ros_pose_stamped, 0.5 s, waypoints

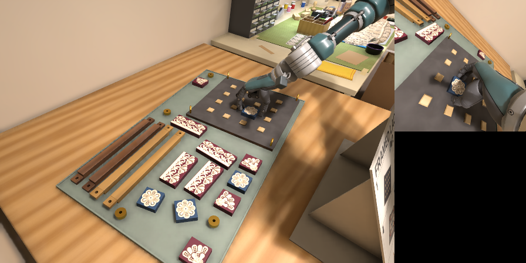R 447 -295 38, 0 2 -100, 97 -23 0, 52, tips 15 13 125, 24 80 126, 6 80 125, -10 41 61, -22 40 56. Base. Camera 407 396 522, 23 -71 -66, -94 -34 3
pose: {position: {x: 0.4465, y: -0.2949, z: 0.0377}, orientation: {x: -0.784, y: -0.621, z: -0.005, w: 0.006}}
gripper: {position: 0.0521}
thumb: {thumb_x: 0.0149, thumb_y: 0.0132, thumb_z: 0.1245}
index: {index_x: 0.0242, index_y: 0.0804, index_z: 0.1256}
middle: {middle_x: 0.0064, middle_y: 0.0802, middle_z: 0.1252}
ring: {ring_x: -0.0098, ring_y: 0.0411, ring_z: 0.0608}
little: {little_x: -0.0218, little_y: 0.0399, little_z: 0.0559}
base: {forward: 0.0000, left: 0.0000, turn_left: 0.000}

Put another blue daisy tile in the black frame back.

pose: {position: {x: 0.4537, y: -0.2531, z: 0.0762}, orientation: {x: -0.806, y: -0.592, z: -0.004, w: 0.002}}
gripper: {position: 0.0518}
thumb: {thumb_x: 0.0152, thumb_y: 0.0134, thumb_z: 0.1245}
index: {index_x: 0.0242, index_y: 0.0798, index_z: 0.1257}
middle: {middle_x: 0.0063, middle_y: 0.0803, middle_z: 0.1252}
ring: {ring_x: -0.0098, ring_y: 0.0401, ring_z: 0.0658}
little: {little_x: -0.0218, little_y: 0.0399, little_z: 0.0579}
